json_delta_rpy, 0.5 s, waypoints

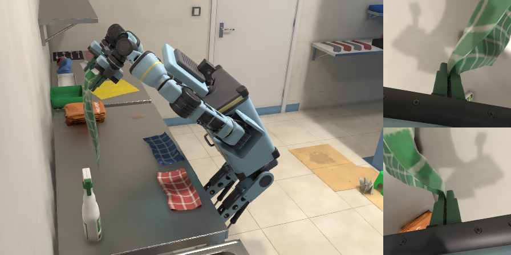R 671 -87 1314, 69 0 -73, 73 2 69, 2. L 668 140 1316, 69 0 -72, -72 0 -69, 3. Base. Camera 737 1601 1887, -28 -84 -46, -95 30 3

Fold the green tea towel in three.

{"right": {"position": {"x": 44.3, "y": -1.9, "z": -20.6}, "rotation": {"roll": 0.0, "pitch": -6.1, "yaw": 0.0}, "grip": 0.00}, "left": {"position": {"x": 45.2, "y": 1.6, "z": -19.8}, "rotation": {"roll": -0.2, "pitch": -5.5, "yaw": 0.3}, "grip": 0.05}, "base": {"forward": -0.1, "left": 0.1, "turn_left": 0.0}}
